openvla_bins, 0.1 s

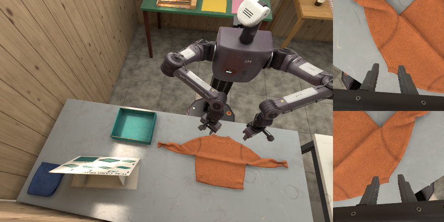R 251 118 1108, 3 54 84, -71 -59 40, 34. L 488 155 1092, 1 54 84, -90 38 -23, 35. Base. Camera 1231, -3 -47 -88

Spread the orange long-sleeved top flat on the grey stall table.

131 130 138 129 134 139 80 127 129 139 129 122 118 73 128 128 128
